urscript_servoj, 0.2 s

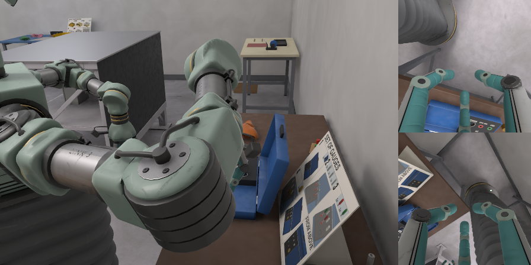R joints 116 75 -95 128 -118 127 30, 336 -361 368, 0 0 -100, -93 36 0, 34, tips 0 -25 146, 22 12 147, -22 12 147. L joints 79 56 -97 130 -135 98 143, 364 245 161, 0 0 -100, -14 99 0, 42, tips 0 29 147, 25 -14 147, -25 -14 146. Torso joints 466. Base. Camera 17 -821 735, 48 78 -40, 84 -54 -4
servoj([2.0196, 1.3175, -1.6627, 2.2352, -2.0562, 2.2112, 0.5319]) # right
rq_move(194) # right
set_thumb([0.000, -0.025, 0.146]) # right
set_index([0.022, 0.012, 0.147]) # right
set_middle([-0.022, 0.012, 0.147]) # right
servoj([1.3802, 0.9768, -1.6874, 2.2710, -2.3598, 1.7177, 2.5023]) # left
rq_move(179) # left
set_thumb([0.000, 0.029, 0.147]) # left
set_index([0.025, -0.014, 0.147]) # left
set_middle([-0.025, -0.014, 0.146]) # left
set_torso([0.466])
set_base([0.000, 0.000, 0.0000])

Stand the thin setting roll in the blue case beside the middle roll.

servoj([2.0172, 1.3114, -1.6633, 2.2315, -2.0557, 2.2093, 0.5341]) # right
rq_move(195) # right
set_index([0.021, 0.013, 0.146]) # right
set_middle([-0.021, 0.013, 0.146]) # right
servoj([1.3793, 0.9775, -1.6875, 2.2656, -2.3578, 1.7154, 2.4982]) # left
set_index([0.025, -0.015, 0.147]) # left
set_base([-0.014, -0.037, 0.1010])
